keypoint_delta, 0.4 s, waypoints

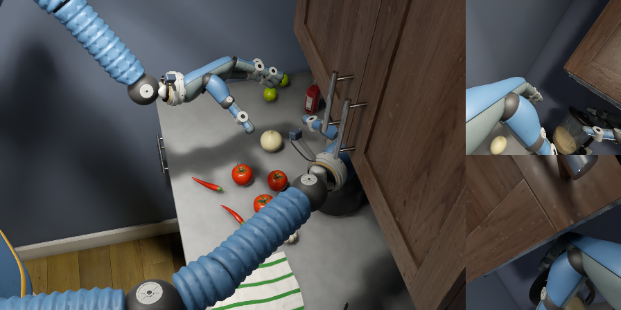R 299 1048 979, 2 34 94, 97 -24 7, 154, tips 23 -39 187, 38 105 205, 7 190 196, -24 191 185. L 79 1114 1070, 85 38 -36, -43 13 -89, 154, tips 27 18 196, 37 -167 199, 7 -168 200, -22 -168 194. Camera 2362, 0 78 62, 100 0 0

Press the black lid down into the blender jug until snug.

R494511493498501498498500503t500501501i500494499m500500500r500499501 L500500500t500500500i500500500m500499500r500500500
